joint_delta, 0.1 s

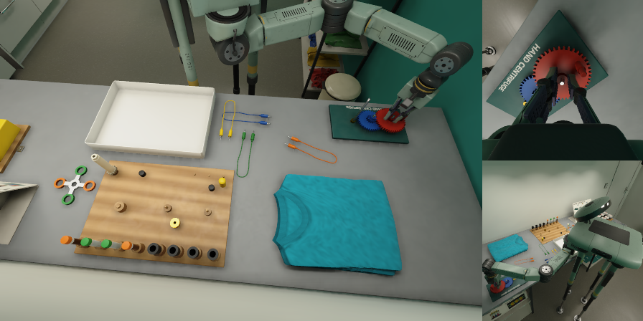R joints -91 96 88 71 85 94 87, 582 512 63, 0 1 -100, 92 38 0, 18. Torso joints 620. Base. Camera 875 -183 720, -42 14 -90, 33 95 0

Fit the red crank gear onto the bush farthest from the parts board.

R502500501497500502501482 B500500500
